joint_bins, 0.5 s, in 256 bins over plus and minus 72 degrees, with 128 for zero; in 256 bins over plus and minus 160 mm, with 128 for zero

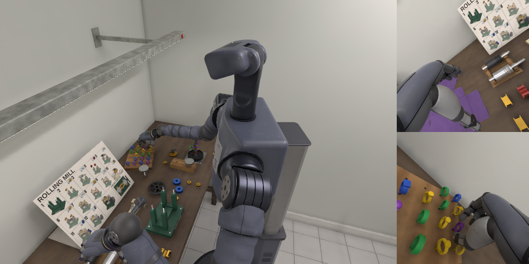R joints 10 37 9 59 37 -27 -14, 541 -618 51, 19 -21 -96, 94 -25 24, 16, tips 15 25 125, 15 68 125, 6 43 74, -10 40 66, -21 39 60. L joints 15 42 -10 131 43 -91 19, 455 239 289, 0 0 -100, -95 30 0, 96, tips 15 12 123, 21 -106 124, 4 -106 125, -13 -107 122, -28 -104 102. Torso joints 844. Base. Camera 190 622 981, -1 -84 -55, -100 0 1

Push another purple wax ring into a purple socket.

129 128 127 125 130 129 126 18 128 134 127 128 125 128 128 128 128 128 128 128 128 128 128 128 128 128 128 128 128 128 255 128 128 128 128 128 128 128 128 128 128 128 128 128 128 128 128 128 128 128
